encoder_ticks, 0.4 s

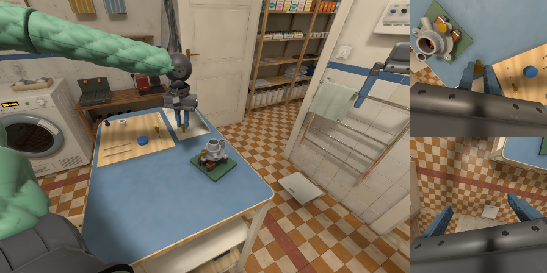R joints 111 51 -81 119 -66 105 -93, 598 -188 1215, 0 0 -100, 24 97 0, 110. L joints -30 121 32 127 110 -74 63, 587 356 1039, 0 1 -100, -21 98 1, 20. Torso joints 597. Base. Head 26 36. Camera 139 40 1372, 73 35 -59, 44 -90 0
3309,2623,1128,3404,1301,3242,989,110,1709,3420,2410,3495,3295,1211,2761,20,597,0,0,2048,2342,2453

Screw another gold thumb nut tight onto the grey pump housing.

3310,2622,1128,3404,1302,3242,990,110,1671,3588,2455,3496,3381,1323,3325,10,596,0,0,2048,2343,2453
